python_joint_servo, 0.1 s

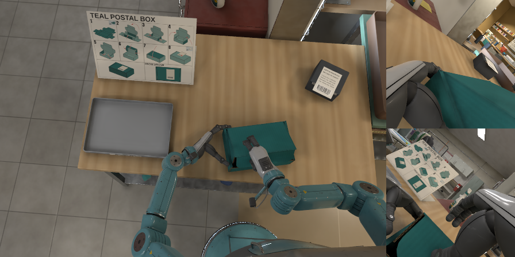R joints 45 12 -75 119 -17 -88 65, 437 51 146, 45 11 -88, 86 22 47, 53, tips 15 12 124, 21 80 125, 4 80 125. L joints 26 33 -33 79 111 -45 11, 485 104 67, -23 -95 -21, -96 18 24, 96, tips 15 28 114, 21 -122 114, 4 -123 115. Torso joints 363. Base. Camera 183 267 1249, 31 -3 -95, -8 -100 0
right.servo_j([0.777, 0.207, -1.317, 2.072, -0.296, -1.535, 1.133])
right.gripper.move(0.053)
right.move_thumb(0.015, 0.012, 0.124)
right.move_index(0.021, 0.080, 0.125)
right.move_middle(0.004, 0.080, 0.125)
left.servo_j([0.447, 0.575, -0.583, 1.379, 1.940, -0.782, 0.192])
left.gripper.move(0.096)
left.move_thumb(0.015, 0.028, 0.114)
left.move_index(0.021, -0.122, 0.114)
left.move_middle(0.004, -0.123, 0.115)
torso.move(0.363)
base.move(0.000, 0.000, 0.000)

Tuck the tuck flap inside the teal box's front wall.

right.servo_j([0.770, 0.222, -1.339, 2.061, -0.370, -1.492, 1.160])
right.gripper.move(0.038)
right.move_thumb(0.015, 0.019, 0.124)
left.servo_j([0.447, 0.574, -0.584, 1.379, 1.940, -0.784, 0.192])
left.move_index(0.021, -0.121, 0.115)
left.move_middle(0.005, -0.121, 0.115)
